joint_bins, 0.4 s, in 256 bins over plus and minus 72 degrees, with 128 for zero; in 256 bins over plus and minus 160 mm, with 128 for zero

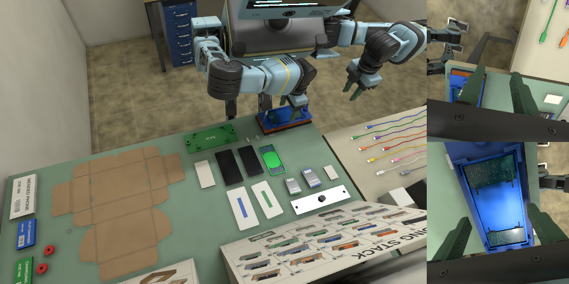R joints 141 2 -99 117 -75 74 12, 308 53 70, 1 0 -100, -99 -16 -1, 79. L joints 143 65 -85 136 -65 100 -9, 338 262 172, 0 0 -100, 99 14 0, 36. Torso joints 364. Base. Camera 901 -342 867, -52 7 -85, 14 99 0

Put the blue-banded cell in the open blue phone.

124 130 127 97 132 137 94 189 128 128 128 128 128 128 128 84 129 128 128 128
